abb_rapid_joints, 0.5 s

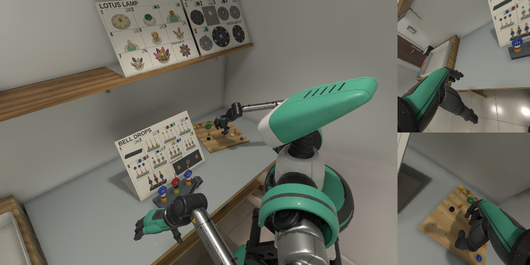R joints 96 104 -96 124 50 -66 71, 420 -483 99, 2 0 -100, 76 -65 1, 20, tips 17 22 107, 17 71 108, 6 43 75, -10 40 66, -22 39 59. L joints 51 98 -26 136 81 -71 45, 415 299 232, -1 0 -100, -100 0 1, 96, tips 15 12 123, 21 -106 124, 4 -106 125, -13 -107 122, -28 -104 102. Torso joints 222. Base. Camera 180 654 883, 26 -78 -56, -95 -31 0
T_ROB_R: MoveAbsJ [95.5,103.6,-95.6,123.8,50.2,-66.0,71.0], vmax, fine, tool0;
T_ROB_R: g_MoveTo 20.2;
T_ROB_R: Set_thumb [16.9,22.2,106.6];
T_ROB_R: Set_index [16.8,71.4,107.8];
T_ROB_R: Set_middle [6.2,43.3,74.7];
T_ROB_R: Set_ring [-9.8,40.0,65.9];
T_ROB_R: Set_little [-21.6,39.2,59.3];
T_ROB_L: MoveAbsJ [50.9,98.0,-25.6,136.1,80.9,-70.6,45.3], vmax, fine, tool0;
T_ROB_L: g_MoveTo 96.0;
T_ROB_L: Set_thumb [15.1,12.0,123.1];
T_ROB_L: Set_index [21.1,-105.7,124.2];
T_ROB_L: Set_middle [4.0,-106.2,125.3];
T_ROB_L: Set_ring [-12.5,-106.9,121.6];
T_ROB_L: Set_little [-28.1,-104.4,102.2];
Set_torso [222.4];
Set_base [0.0,0.0,0.0];

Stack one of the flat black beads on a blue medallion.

T_ROB_R: MoveAbsJ [94.7,105.3,-98.7,103.9,57.2,-52.3,56.2], vmax, fine, tool0;
T_ROB_R: Set_thumb [17.3,22.3,106.0];
T_ROB_R: Set_index [16.9,71.1,108.2];
T_ROB_R: Set_middle [6.9,43.3,74.5];
T_ROB_R: Set_ring [-10.6,40.0,66.0];
T_ROB_R: Set_little [-21.4,39.3,59.4];
T_ROB_L: MoveAbsJ [50.7,97.9,-25.8,136.2,80.6,-70.5,45.5], vmax, fine, tool0;
Set_torso [224.0];
Set_base [-0.1,0.0,0.0];
